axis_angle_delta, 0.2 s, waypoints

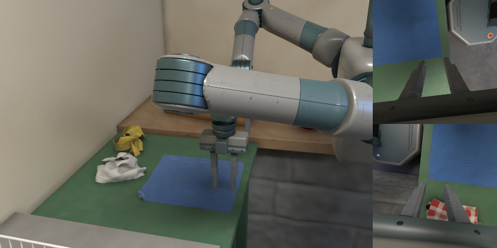R 427 -169 90, 1 0 -100, 100 0 1, 40. L 425 129 89, 0 1 -100, -100 0 0, 40. Base. Camera 241 1066 694, 27 -88 -39, -96 -28 -4

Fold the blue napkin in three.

right position: -0.5 0.6 -3.7
left position: -0.4 -0.1 -3.7; rotation: -0.07 -0.07 0.99 0.7
base: 0.0 0.0 0.0
